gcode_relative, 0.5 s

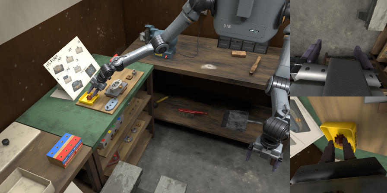R 477 -776 67, 39 -48 -79, -2 85 -52, 26. L 579 276 162, 0 0 -100, 0 -100 0, 94. Base. Camera 1337 219 1044, -65 -43 -63, -52 85 -5

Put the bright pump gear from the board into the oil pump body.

T1 G91 G1 X-70.3 Y23.2 Z40.1 A7.2 B6.0 C0.2 S39.7
